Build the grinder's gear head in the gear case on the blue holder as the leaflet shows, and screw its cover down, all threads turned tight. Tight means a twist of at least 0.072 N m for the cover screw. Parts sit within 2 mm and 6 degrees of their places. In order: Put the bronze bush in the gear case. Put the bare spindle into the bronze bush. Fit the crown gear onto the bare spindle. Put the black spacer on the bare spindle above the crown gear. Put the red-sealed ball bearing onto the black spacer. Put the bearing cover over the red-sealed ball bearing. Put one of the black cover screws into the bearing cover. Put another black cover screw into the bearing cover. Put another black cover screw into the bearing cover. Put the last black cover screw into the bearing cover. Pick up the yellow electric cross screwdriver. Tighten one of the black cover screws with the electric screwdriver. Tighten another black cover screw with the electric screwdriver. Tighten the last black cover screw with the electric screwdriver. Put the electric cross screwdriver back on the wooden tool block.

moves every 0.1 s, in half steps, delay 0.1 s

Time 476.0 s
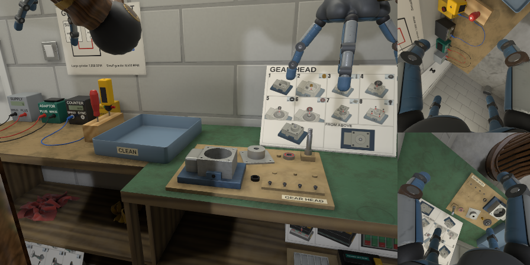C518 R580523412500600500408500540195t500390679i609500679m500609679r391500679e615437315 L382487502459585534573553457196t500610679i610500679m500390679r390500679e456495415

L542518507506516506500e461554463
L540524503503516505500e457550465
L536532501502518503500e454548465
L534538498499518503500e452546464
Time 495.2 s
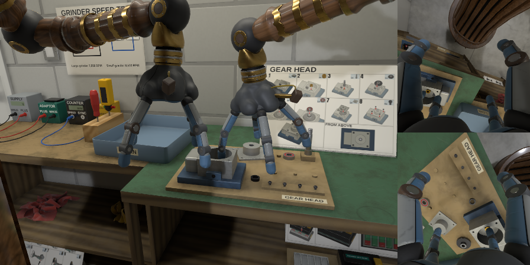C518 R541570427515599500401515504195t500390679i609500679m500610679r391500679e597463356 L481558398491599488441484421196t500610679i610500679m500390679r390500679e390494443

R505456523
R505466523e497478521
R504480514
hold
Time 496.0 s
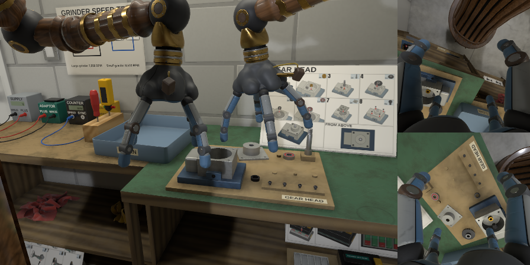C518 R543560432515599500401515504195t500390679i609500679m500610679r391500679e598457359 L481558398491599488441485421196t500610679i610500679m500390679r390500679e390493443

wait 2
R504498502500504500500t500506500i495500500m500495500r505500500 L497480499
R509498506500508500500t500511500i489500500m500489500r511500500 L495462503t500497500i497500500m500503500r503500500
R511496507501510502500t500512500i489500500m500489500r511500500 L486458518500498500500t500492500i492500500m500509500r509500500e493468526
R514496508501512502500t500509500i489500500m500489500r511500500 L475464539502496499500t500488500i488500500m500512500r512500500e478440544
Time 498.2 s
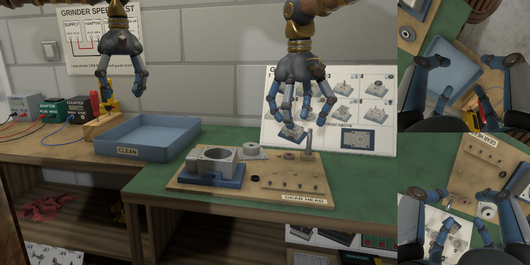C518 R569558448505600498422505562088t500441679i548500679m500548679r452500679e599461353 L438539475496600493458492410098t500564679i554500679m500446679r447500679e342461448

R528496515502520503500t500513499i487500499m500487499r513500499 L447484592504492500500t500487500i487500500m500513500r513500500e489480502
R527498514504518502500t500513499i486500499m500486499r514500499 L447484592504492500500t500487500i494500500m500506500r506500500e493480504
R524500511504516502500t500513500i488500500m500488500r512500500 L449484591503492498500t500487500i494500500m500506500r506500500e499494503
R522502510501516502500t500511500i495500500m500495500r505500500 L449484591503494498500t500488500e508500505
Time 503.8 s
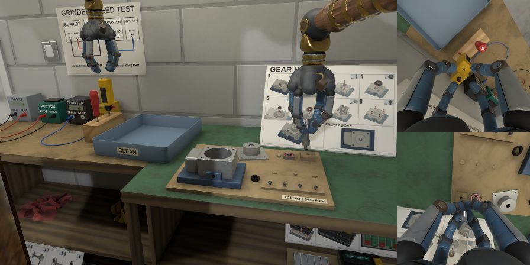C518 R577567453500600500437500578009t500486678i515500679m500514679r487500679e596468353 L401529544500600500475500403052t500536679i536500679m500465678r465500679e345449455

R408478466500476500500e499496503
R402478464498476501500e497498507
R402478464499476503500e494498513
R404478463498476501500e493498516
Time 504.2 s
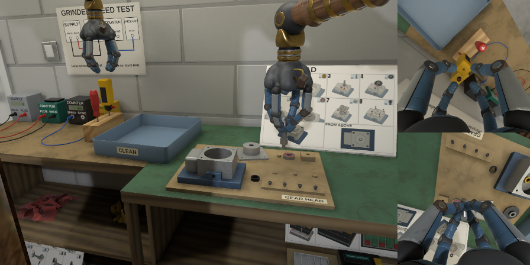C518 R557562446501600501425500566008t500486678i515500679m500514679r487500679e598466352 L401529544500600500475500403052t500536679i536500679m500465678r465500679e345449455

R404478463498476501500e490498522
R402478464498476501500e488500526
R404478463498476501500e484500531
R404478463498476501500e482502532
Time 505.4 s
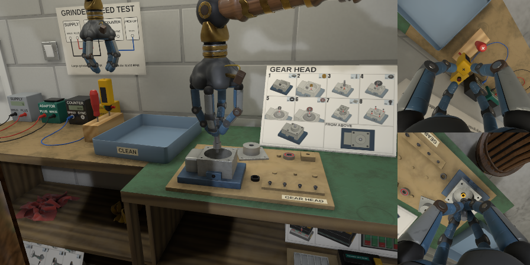C518 R511559430501600500405501532008t500486678i515500679m500514679r487500679e590469364 L401529544500600500475500403052t500536679i536500679m500465678r465500679e345449455

hold
hold
hold
hold
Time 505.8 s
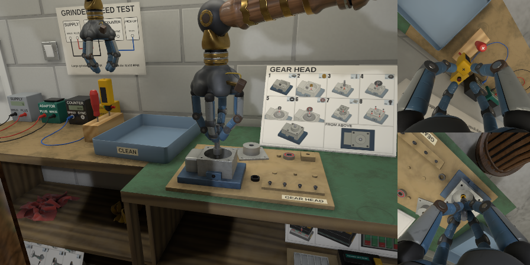C518 R511562429500600500405500532008t500486678i515500679m500514679r487500679e590470363 L401529544500600500475500403052t500536679i536500679m500465678r465500679e345449455

Rr525499484
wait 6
R503504498
R503512498
R502516499
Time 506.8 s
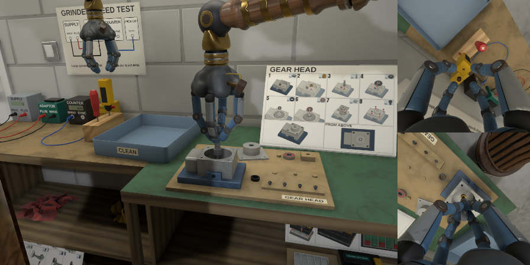C518 R512563430500600500405500532008t500486678i515500679m500514679r487500679e589471363 L401529544500600500475500403052t500536679i536500679m500465678r465500679e345449455

R502516499
R501514497
R501510497
R501506497
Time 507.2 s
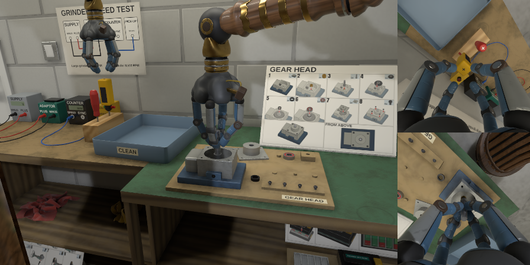C518 R511566430500600500405500532008t500486678i515500679m500514679r487500679e589472363 L401529544500600500475500403052t500536679i536500679m500465678r465500679e345449455

hold
hold
hold
R502506496
R502512496
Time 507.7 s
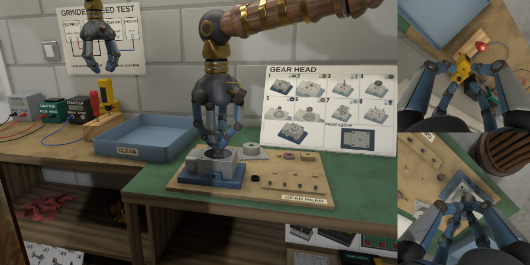C518 R512567430500600500405500532008t500486678i515500679m500514679r487500679e588473363 L401529544500600500475500403052t500536679i536500679m500465678r465500679e345449455

R501510497
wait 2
Rt500509495i486501492m500486492r513499492
Rt500501500i499500500m500499500r501500500
Rt500499500i501500500m500501500r499500500
Rt500498500i501500500m500501500r499500500
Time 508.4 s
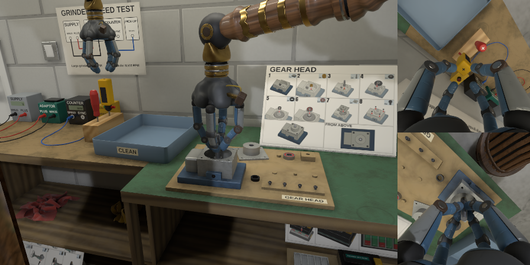C518 R512569430500600500405500532009t500485679i515500679m500515679r486500679e588474362 L401529544500600500475500403052t500536679i536500679m500465678r465500679e345449455

Rt500498499i502500499m500502499r498500499
Rt500498499i502500499m500502499r498500499
Rt500491499i509500499m500510499r490500499
Rt500492500i508500500m500509500
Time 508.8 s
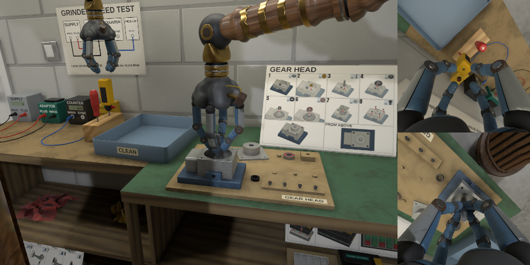C518 R512569430500600500405500532014t500483678i518500679m500517679r484500679e588474362 L401529544500600500475500403052t500536679i536500679m500465678r465500679e345449455

Rm500507501r493500501
Rt500499501i502500501m500502501r497500501
R501492497
R501482497
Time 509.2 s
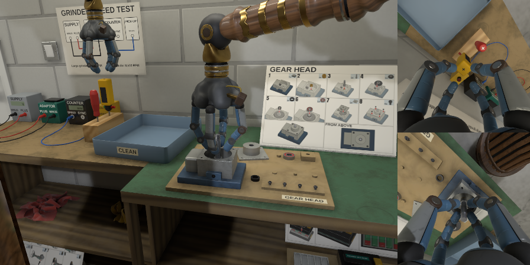C518 R512569430500600500405500532030t500475678i525500679m500525679r475500679e588474362 L401529544500600500475500403052t500536679i536500679m500465678r465500679e345449455

R501480497
hold
hold
hold
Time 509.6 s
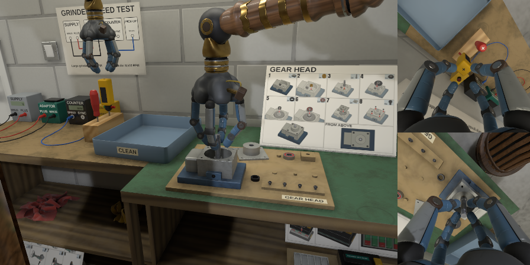C518 R511566430500600500405500532029t500476679i525500679m500525679r475500679e589473363 L401529544500600500475500403052t500536679i536500679m500465678r465500679e345449455

Rt500495501i506500502m500504501r494500502
Rt500475507i532500507m500525506r468500508
Rt500453508i581500501m500552507r419500502
Rt500433501i601500485m500571500r399500485
Rt500442494i589500471m500558496r412500471
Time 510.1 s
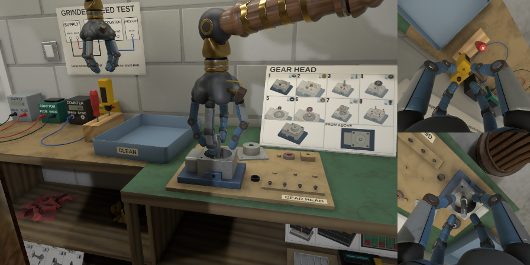C518 R511566430500600500405500532076t500451686i556500687m500547685r443500687e588473363 L401529544500600500475500403052t500536679i536500679m500465678r465500679e345449455

Rt500462492m500539492
Ri520500486r479500485
Rt500493498i507500494r492500493
hold
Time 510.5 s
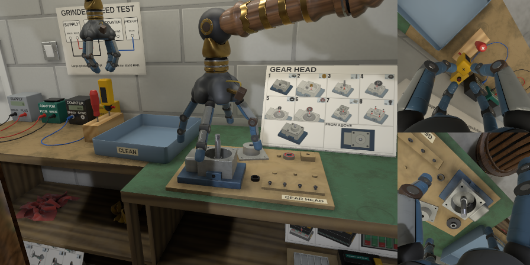C518 R511566430500600500405500532194t500392680i643500660m500606680r357500660e588473363 L401529544500600500475500403052t500536679i536500679m500465678r465500679e345449455

Rt500502500m500500499
R501498502t500514500m500494500
R500500507500504500500t500513500m500488500
R499500513500506500500t500510499m500488500
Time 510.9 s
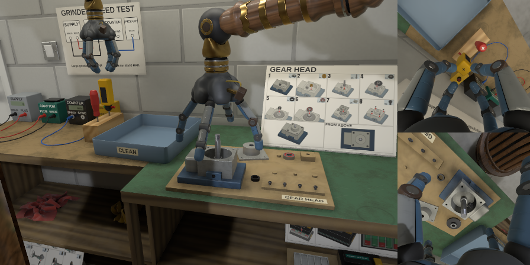C518 R511566430500600500405500532192t500395680i645500658m500607679r354500657e588473363 L401529544500600500475500403052t500536679i536500679m500465678r465500679e345449455

R500500514500506500500t500506500m500489500e490498518
R498500520500508500500t500505500m500489500
R496500524500512500500t500505500m500489500
R496502528500514500500t500505500m500489500
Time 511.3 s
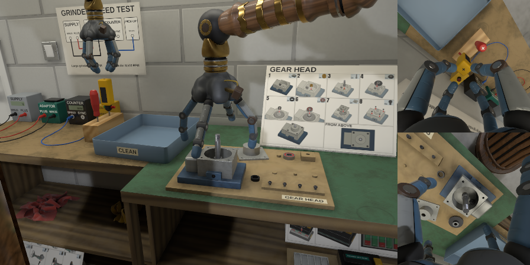C518 R511567434500600500407500537165t500407679i646500658m500592679r354500657e586473366 L401529544500600500475500403052t500536679i536500679m500465678r465500679e345449455

R497502533502514499500t500507500m500489500
R495502534502514499500t500508500m500488500
R493500535501516502500t500508500m500488500
R495500536501516502500t500508500m500488500
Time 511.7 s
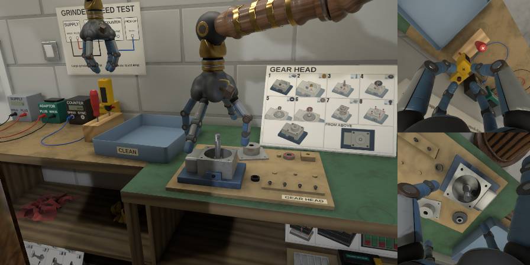C518 R510567442501600500412501547143t500415679i646500658m500578679r354500657e582475370 L401529544500600500475500403052t500536679i536500679m500465678r465500679e345449455

R496502538502516499500t500508500m500488500
R496502538502516499500t500508500m500488500
R495504536502516499500t500508500m500488500
R495504536503516501500t500509500m500488500e474500526
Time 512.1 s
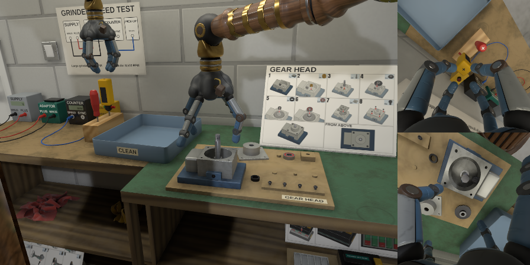C518 R508568451500600499418501558119t500425679i646500658m500564679r354500657e577476375 L401529544500600500475500403052t500536679i536500679m500465678r465500679e345449455

R496506535503516501500t500511500m500488500
R498508534502514499500t500512500m500487498
R496512531502514499500t500512500m500487493
R495516527503512501500t500513500m500488489
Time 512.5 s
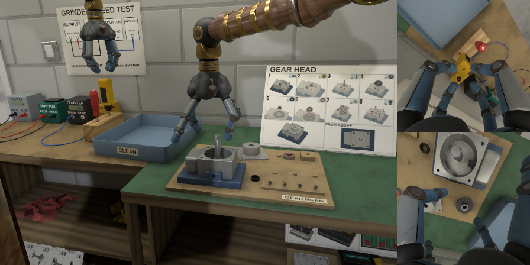C518 R507570459500600499426501567092t500438679i646500658m500550679r354500657e571477380 L401529544500600500475500403052t500536679i536500679m500465678r465500679e345448455

R497522521501510502500t500513499m500489486
R499526517500508500500t500513494m500489490
R498524515502506499500t500513489m500496495
R499522510503504501500t500510488m500496499
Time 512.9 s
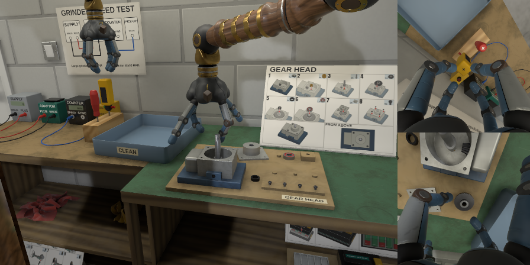C518 R506575465500600499432501573060t500454677i646500658m500534664r354500657e566479383 L401529544500600500475500403052t500536679i536500679m500465678r465500679e345448455

R499518503503502501500t500511490m500497500
R502518499t500508497m500496498r501500501
R501516497t500496504m500499500r500500501
R501510497t500497501m500499500e492498510
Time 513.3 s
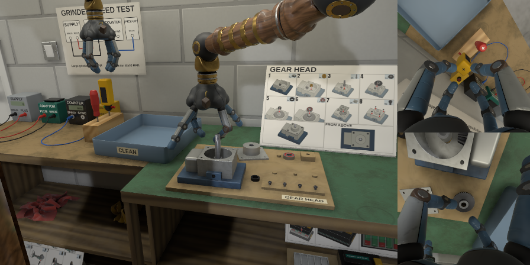C518 R506580467500600500433500575041t500468665i646500658m500530663r354500657e563481383 L401529544500600500475500403052t500536679i536500679m500465678r465500679e345448455

R501502497500502500500t500500496
R502498499t500505495
Rt500505497
hold
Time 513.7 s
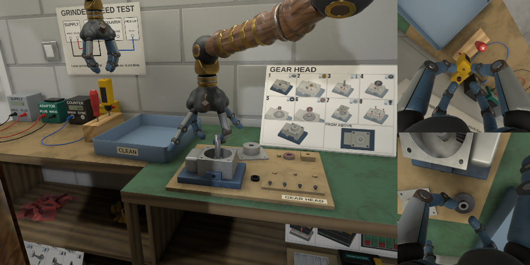C518 R506581467500600500434500575042t500467664i646500658m500529663r354500658e563481384 L401529544500600500475500403052t500536679i536500679m500465678r465500679e345449455

R502506499
R502520499t500501500
R502530499
R500536500
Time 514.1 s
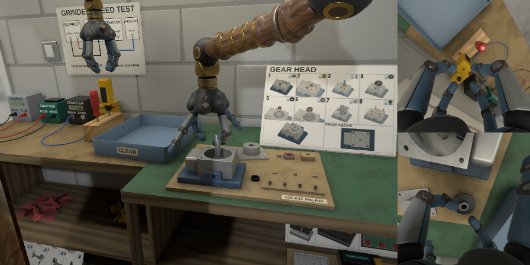C518 R506584467500600500434500575039t500470663i646500658m500529663r354500658e562482384 L401529544500600500475500403052t500536679i536500679m500465678r465500679e345449455

R502532499
R501522497
R501510497
hold
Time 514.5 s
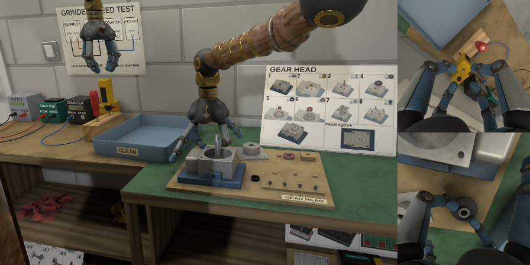C518 R506591468500600499434500575038t500471663i646500658m500529663r354500658e559485384 L401529544500600500475500403052t500536679i536500679m500465678r465500679e345449455

hold
Rt500504500m500496500
Rt500505500m500495500
hold
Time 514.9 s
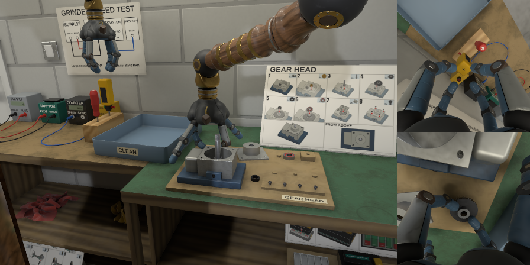C518 R506591468500600500434500575034t500473662i646500658m500527662r354500658e559485384 L401529544500600500475500403052t500536679i536500679m500465678r465500679e345449455

Rt500504500m500496500
Rt500504501m500496501
Rt500504501m500496501
Rt500500499m500499500
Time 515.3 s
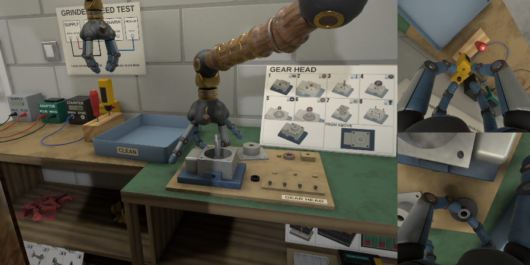C518 R506591468500600500434500575025t500478663i646500658m500522663r354500658e559485384 L401529544500600500475500403052t500536679i536500679m500465678r465500679e345449455

Rt500504496i496500503m500492494r503500502
Rt500509492i492500506m500485488r507500506
Rt500512492i492500506m500482487r508500506
Ri492500506m500484488r508500506
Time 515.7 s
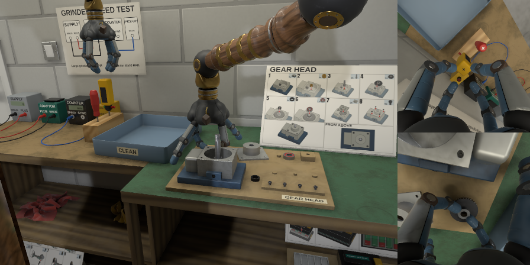C518 R506591468500600500434500575022t500479661i640500662m501520661r358500661e559485384 L401529544500600500475500403052t500536679i536500679m500465678r465500679e345449455

Ri492500506m499483489r508500506
Ri492500505r508500505
Ri492500505r508500505
Ri492500505r508500505
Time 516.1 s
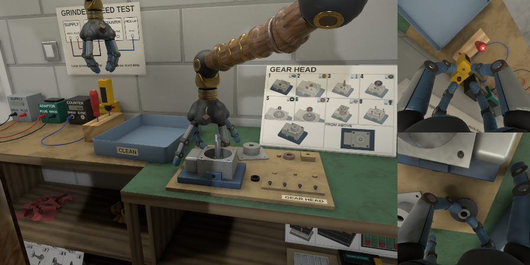C518 R506591468500600500434500575022t500479662i631500668m500521661r369500669e559485384 L401529544500600500475500403052t500536679i536500679m500465678r465500679e345449455

R501494497i493500504m500483488r508500505
R502478496i493500504r509500505
R503454493i493500504r509500504
R503426486502504499500e529472501
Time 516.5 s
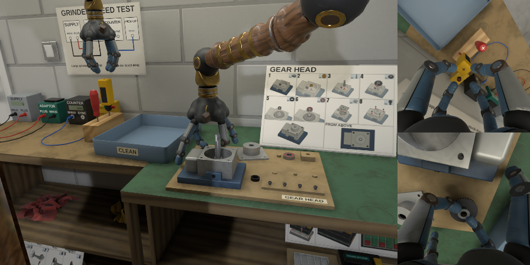C518 R506588467500600500434500575021t500479662i623500673m499520662r378500674e559485384 L401529544500600500475500403052t500536679i536500679m500465678r465500679e345449455

R503408475500508500500i494500503r505500502e539466494
R507406455498516501500e547474480
R509414435498522501500e550486466
R510428418498528501500e549498453
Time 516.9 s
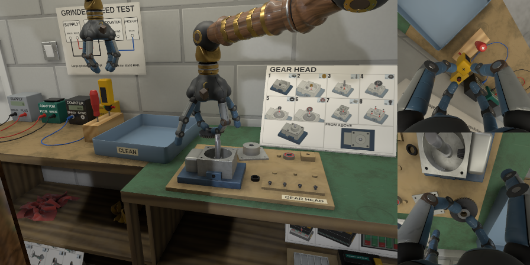C518 R507570460500600501441500581021t500479662i616500676m499520662r384500677e569479380 L401529544500600500475500403052t500536679i536500679m500465678r465500679e345448455

R512440410498532501500e546504445
R512450403497534499500
R512460403497532499500
R510470418498528501500
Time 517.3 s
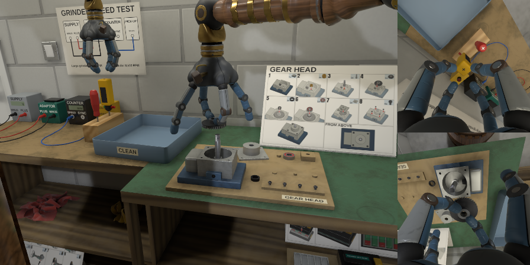C518 R510557441500600501462499592021t500479662i616500677m499520662r385500677e581480367 L401529544500600500475500403052t500536679i536500679m500465678r465500679e345449455

R508486438498522501500
R504508462496514500500
R502520480
R502512492497502499500
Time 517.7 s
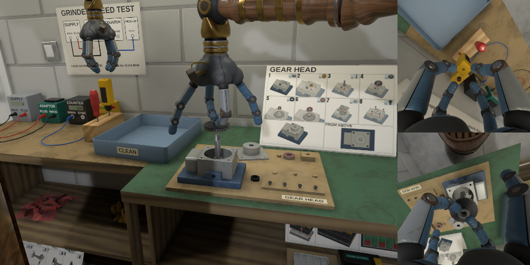C518 R511556430500600501475499597021t500479662i616500677m499520662r385500677e585484355 L401529544500600500475500403052t500536679i536500679m500465678r465500679e345449455

hold
hold
hold
hold
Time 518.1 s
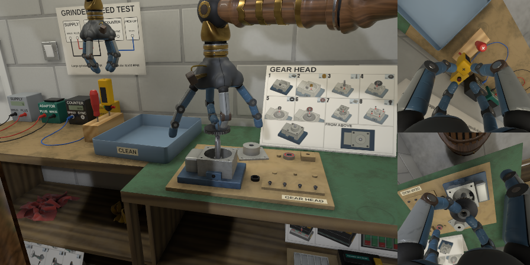C518 R511557430500600500476500597021t500479662i616500677m499520662r385500677e585485355 L401529544500600500475500403052t500536679i536500679m500465678r465500679e345449455

R501498497
hold
hold
Rm502483488
hold
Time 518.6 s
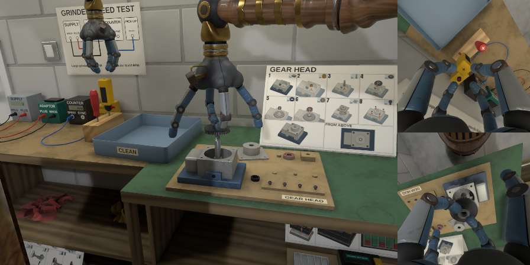C518 R511557430500600500476500597021t500479662i616500677m499520662r385500677e584485355 L401529544500600500475500403052t500536679i536500679m500465678r465500679e345449455

Re501494506
R502506499
R503514501
R502516499
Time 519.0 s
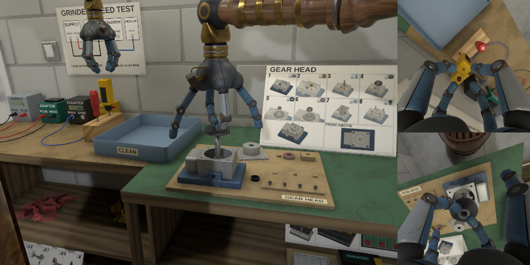C518 R511559430500600500476500597022t500479662i616500677m500520662r385500677e585485355 L401529544500600500475500403052t500536679i536500679m500465678r465500679e345449455

R501512497
hold
hold
R501498497
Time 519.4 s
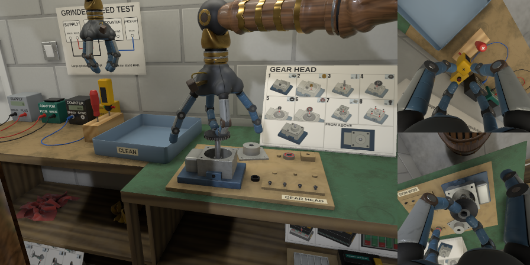C518 R511561430500600500476500597022t500479662i616500677m500520662r385500677e584486355 L401529544500600500475500403052t500536679i536500679m500465678r465500679e345449455

hold
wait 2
R502508496
R502524496
R501536497
